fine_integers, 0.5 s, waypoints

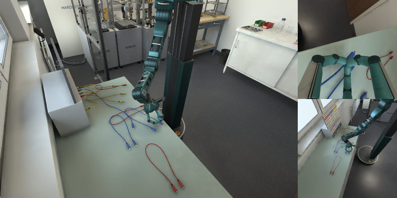R 351 436 33, -21 55 -80, 67 68 29, 2, tips 0 -11 137, 5 3 133, -9 5 137. Base. Camera 748 990 792, -38 -66 -64, -88 48 2
35111,43607,3269,-8922,-24945,-6619,157,0,-1068,13663,514,297,13340,-921,532,13657,0,0,0

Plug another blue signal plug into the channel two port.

44203,37938,6004,-15688,-22051,-8875,0,0,-11,12925,-447,-260,12653,482,-270,12576,0,0,-3
